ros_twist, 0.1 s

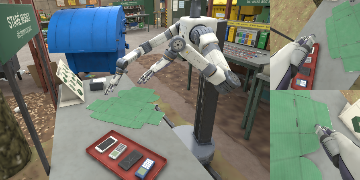R 634 10 858, -20 -8 -98, 91 36 -22, 30, tips 55 104 74, 27 144 97, 4 153 102, -17 144 98, -39 120 89. L 385 445 1103, -9 2 -100, -99 12 9, 30, tips 56 -104 74, 27 -144 97, 4 -153 102, -17 -145 97, -39 -121 88. Base. Camera 543 1304 1499, -3 -89 -45, -100 6 -6

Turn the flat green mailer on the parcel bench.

right_twist: {linear: {x: 0.002, y: -0.002, z: -0.005}, angular: {x: 0.00, y: 0.00, z: 0.00}}
right_gripper: {position: 0.029}
right_thumb: {thumb_x: 0.000, thumb_y: 0.000, thumb_z: 0.000}
right_index: {index_x: 0.000, index_y: 0.000, index_z: 0.000}
right_middle: {middle_x: 0.000, middle_y: 0.000, middle_z: 0.000}
right_ring: {ring_x: 0.000, ring_y: 0.000, ring_z: 0.000}
right_little: {little_x: 0.000, little_y: 0.000, little_z: 0.000}
left_twist: {linear: {x: -0.078, y: -0.006, z: -0.206}, angular: {x: 0.04, y: 0.11, z: -0.18}}
left_gripper: {position: 0.029}
left_thumb: {thumb_x: 0.000, thumb_y: 0.000, thumb_z: 0.000}
left_index: {index_x: 0.000, index_y: 0.000, index_z: 0.000}
left_middle: {middle_x: 0.000, middle_y: 0.000, middle_z: 0.000}
left_ring: {ring_x: 0.000, ring_y: 0.000, ring_z: 0.000}
left_little: {little_x: 0.000, little_y: 0.000, little_z: 0.000}
cmd_vel: {linear: {x: 0.000, y: 0.000}, angular: {z: 0.00}}
